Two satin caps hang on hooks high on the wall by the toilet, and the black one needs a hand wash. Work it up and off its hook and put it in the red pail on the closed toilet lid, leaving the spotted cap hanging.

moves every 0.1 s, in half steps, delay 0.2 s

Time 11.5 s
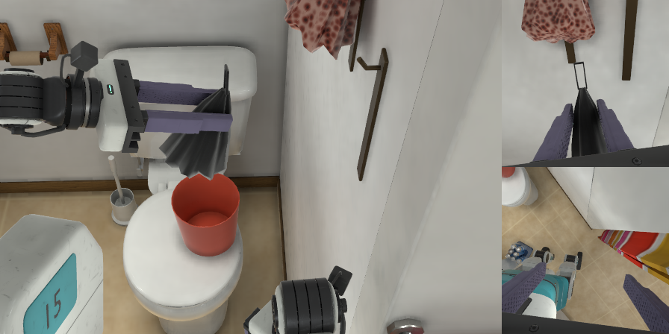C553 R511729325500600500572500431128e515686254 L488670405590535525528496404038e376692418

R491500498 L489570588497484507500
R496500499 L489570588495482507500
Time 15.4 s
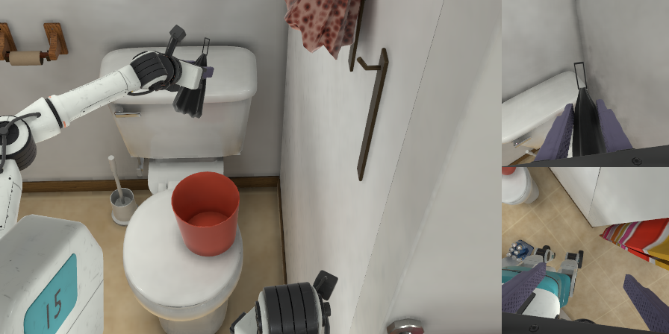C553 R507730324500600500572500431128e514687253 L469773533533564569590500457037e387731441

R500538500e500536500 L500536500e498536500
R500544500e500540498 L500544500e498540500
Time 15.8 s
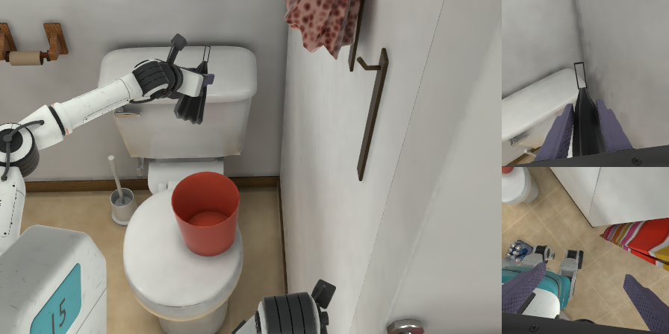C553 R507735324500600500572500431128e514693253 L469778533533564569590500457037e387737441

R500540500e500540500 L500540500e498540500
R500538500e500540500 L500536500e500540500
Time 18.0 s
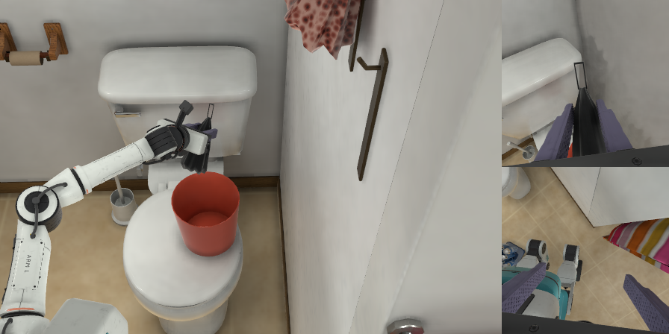C553 R507786324500600500572500431128e515742253 L469829533533564569590500457037e387786441

R500540500e500540500 L500540500e498540500
R500538500e500540500 L500538500e498540500
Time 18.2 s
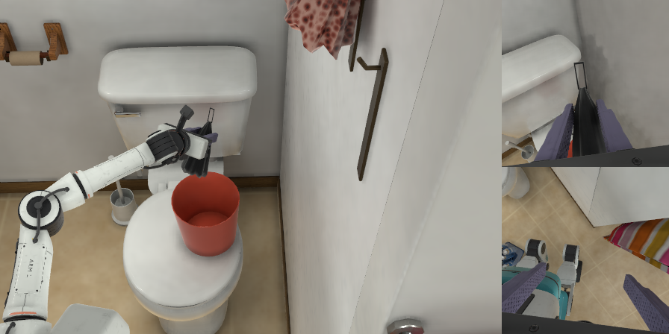C553 R507790324500600500572500431128e515746253 L469833533533564569590500457037e387790441

R500538500e500540500 L500538500e500540500
R500540500e500540500 L500540500e500540500
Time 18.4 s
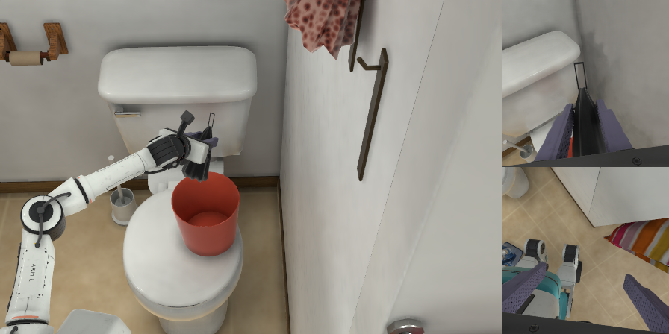C553 R507795324500600500572500431128e515750253 L469838533533564569590500457037e387795441

R500540500e498540500 L500540500e500538500
R500536500e498540500 L500536500e500538500
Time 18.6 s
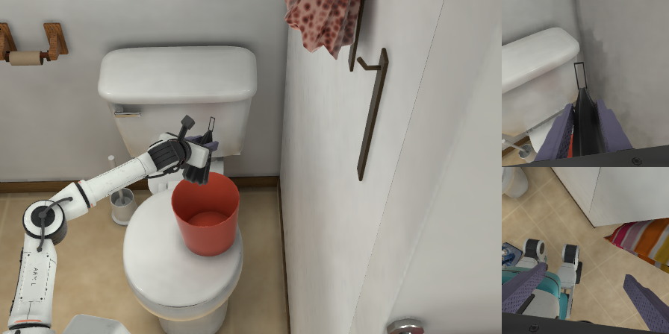C553 R507799324500600500572500431128e515755253 L469842533533564569590500457037e387799441

R500532500e498538502 L502532500e500538500
R500526500e498532502 L502524500e500532500
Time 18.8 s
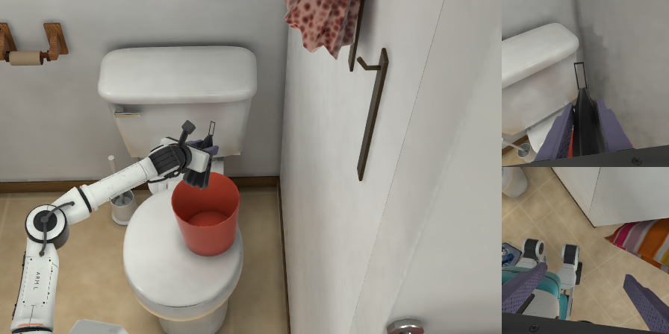C553 R507803324500600500572500431128e514759253 L469847533533564569590500457037e387803441

R500518500e498522502 L500518500e500520500
hold
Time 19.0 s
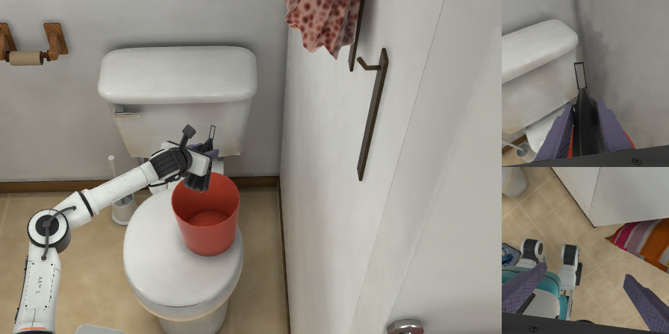C553 R507806324500600500572500431128e514763253 L469849533533564569590500457037e387808441

hold
hold
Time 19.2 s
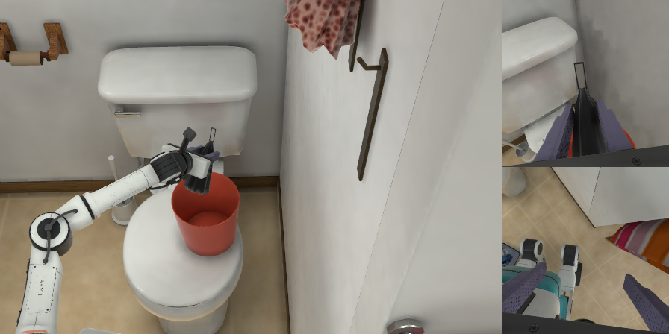C553 R507809324500600500572500431128e514766253 L469852533533564569590500457037e387810441

hold
hold
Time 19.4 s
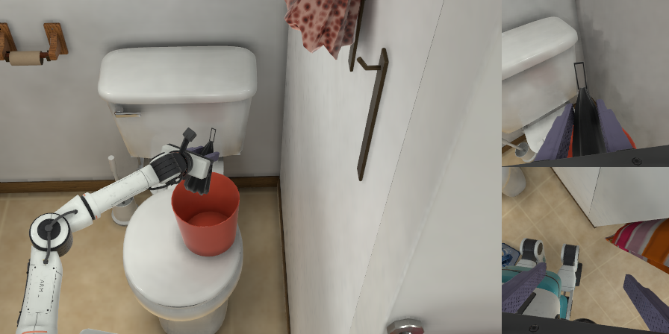C553 R507809324500600500572500431128e514766253 L469852533533564569590500457037e387810441

hold
L502524498494500503500
L504550497489500504500
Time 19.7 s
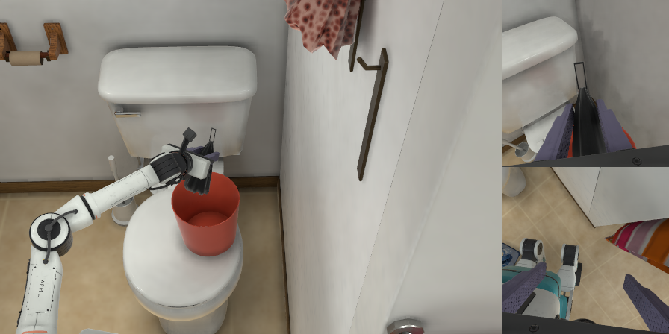C553 R507809324500600500572500431128e514766253 L469852533533564569590500457037e387810441

L506572499489500504500
L504584499493502503500
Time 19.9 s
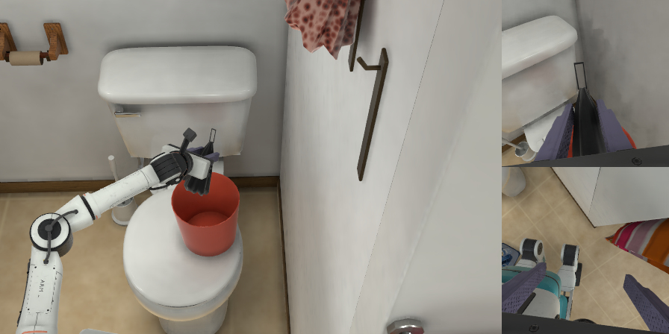C553 R507809324500600500572500431128e514766253 L469853533533565569590500457037e388811441

L502590500
L500590500
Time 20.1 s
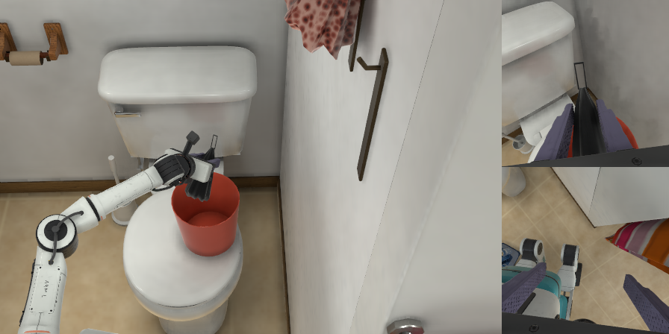C553 R507809324500600500572500431128e514766253 L470862533531569565590500457037e391813441

L500590500
L500590500
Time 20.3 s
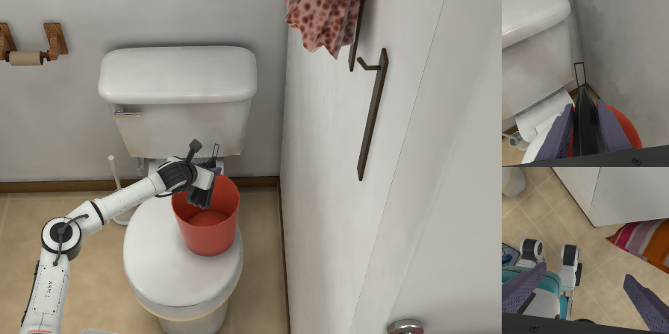C553 R507809324500600500572500431128e514766253 L470871533531570564590500456037e392817442

L500588500
L502584500
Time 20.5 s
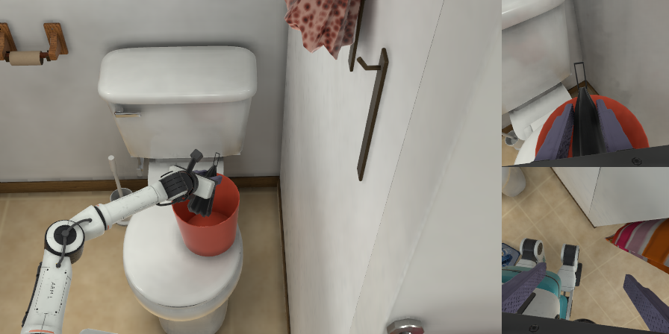C553 R507809324500600500572500431128e514766253 L470881533531570564590500456037e392821442

L500572500
L500556500
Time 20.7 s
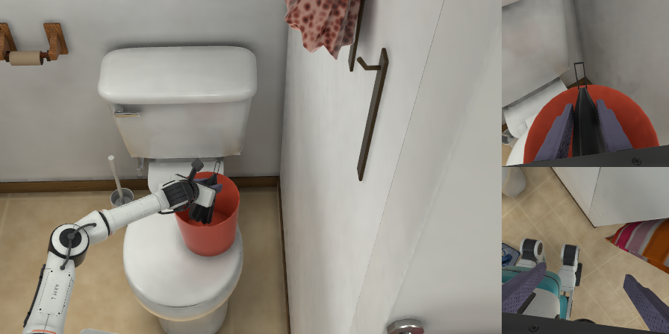C553 R507809324500600500572500431128e514766253 L470891533531570564590500456037e394825442

L500544500
L500538500
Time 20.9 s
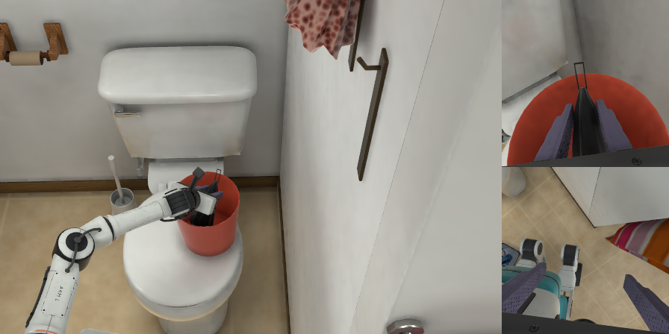C553 R507809324500600500572500431128e514766253 L470899533531570564590500456037e395829442

L500522500
L500506500
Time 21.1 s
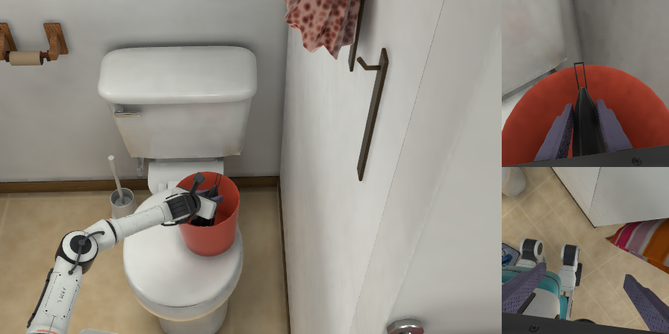C553 R507809324500600500572500431128e514766253 L470904533532570564590500456037e397832442

hold
hold
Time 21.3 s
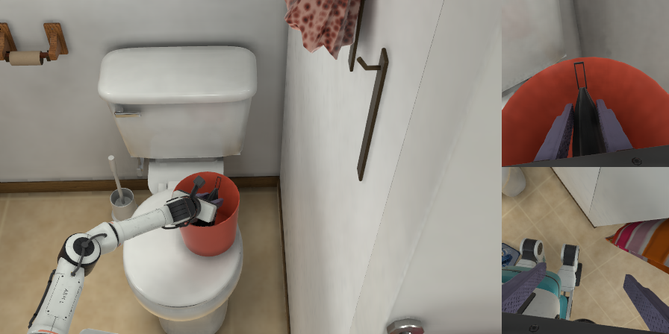C553 R507809324500600500572500431128e514766253 L470907533531570564590500456037e398834442

L500500500500500500540
L500500500500500500540
L500500500500500500540
L500500500500500500540
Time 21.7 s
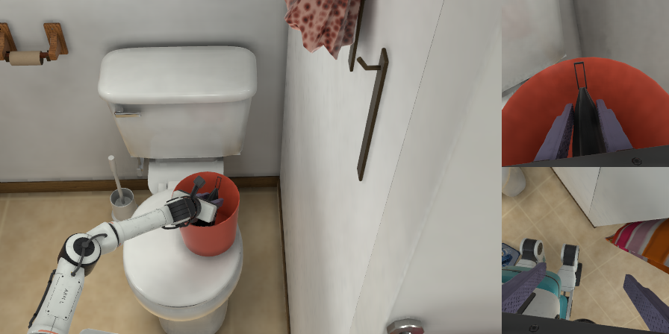C553 R507809324500600500572500431128e514766253 L470907533531570564590500456037e398834442

L500500500500500500533
hold
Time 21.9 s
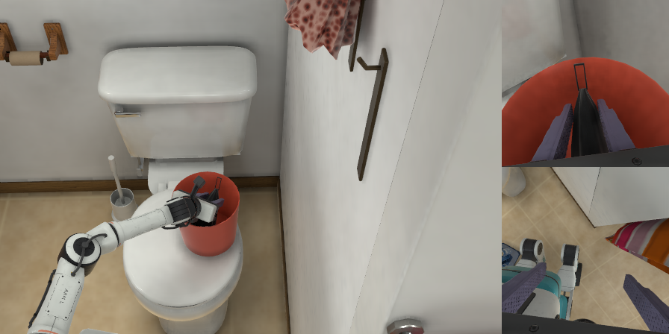C553 R507809324500600500572500431128e514766253 L470907533531570564590500456051e398834442

hold
hold
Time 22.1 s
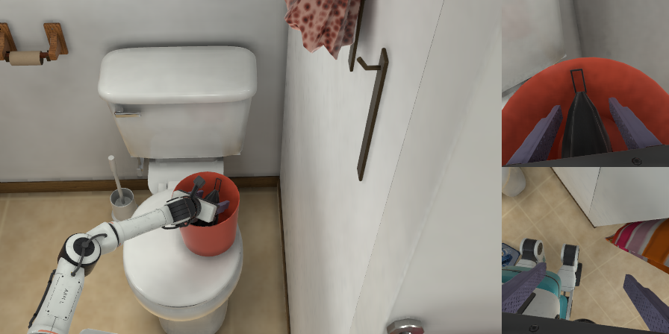C553 R507809324500600500572500431128e514766253 L470907533531570564590500456077e398834442

L500498498
L497484493
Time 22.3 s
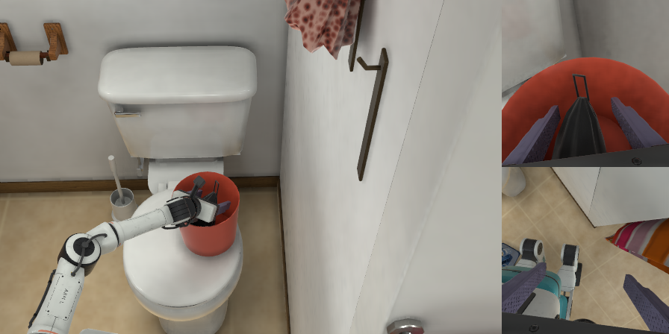C553 R507809324500600500572500431128e514766253 L470907533531570564590500456084e398834442

L493466487
L490450482
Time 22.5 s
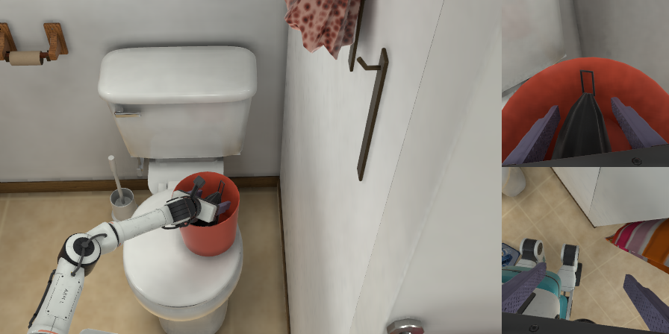C553 R507809324500600500572500431128e514766253 L470907533531570564590500456084e397834442

Re500502500 L487440476498500500505e462456503
L484434472
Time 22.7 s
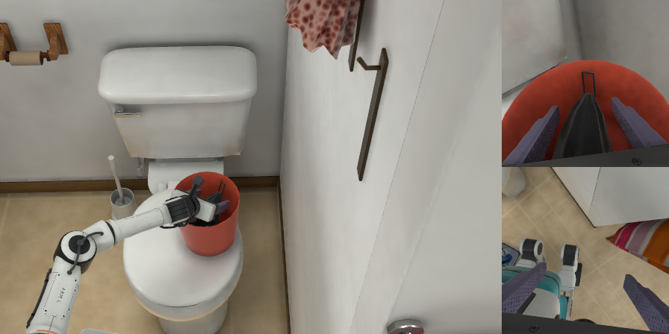C553 R507809324500600500572500431128e514766253 L470904532532570564590500456084e395831442

L484432469500500500516
L483430463
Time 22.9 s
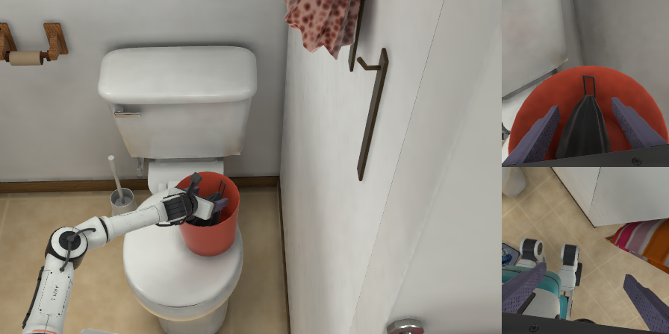C553 R507809324500600500572500431128e514766253 L468897529531570564590500456084e390826443

L479426457498500500513
L479424453
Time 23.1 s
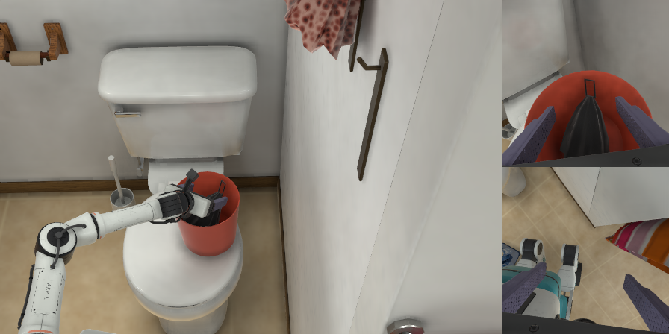C553 R507809324500600500572500431128e514766253 L467891527531570564590500456099e385822442

L476426452498500500510
L479432455
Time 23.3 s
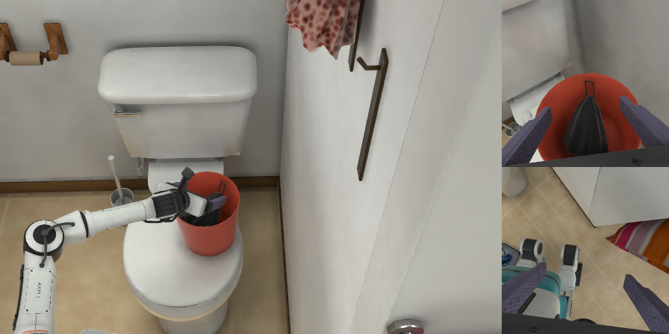C553 R507809324500600500572500431128e514766253 L464881521531570564590500456113e379818442

L482440461500500500504
L486456470
